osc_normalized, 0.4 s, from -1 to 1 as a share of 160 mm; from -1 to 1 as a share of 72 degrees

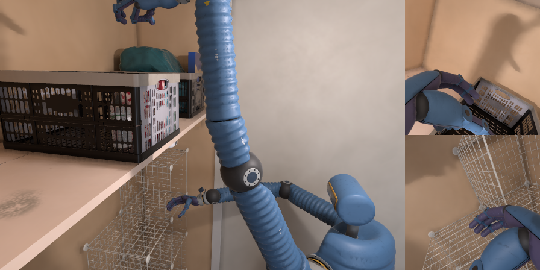R 751 379 1215, -13 92 -38, 99 14 0, 100, tips 15 -16 141, 23 99 142, 6 99 142, -10 100 137. L 340 682 2115, 91 -2 -41, -2 -100 0, 65, tips 15 -1 143, 24 -82 142, 6 -82 142, -9 -31 70. Camera -385 932 1979, 81 -52 -25, -54 -84 2

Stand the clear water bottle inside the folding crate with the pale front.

[-0.002, -0.005, 0.003, 0.000, 0.000, 0.000, -0.73, 0.000, 0.000, 0.000, 0.000, 0.000, 0.000, 0.000, 0.000, 0.000, 0.000, 0.000, 0.000, -0.013, -0.013, 0.008, 0.000, 0.000, 0.000, -0.13, 0.000, 0.000, 0.000, 0.000, 0.000, 0.000, 0.000, 0.000, 0.000, 0.000, 0.000, 0.000]
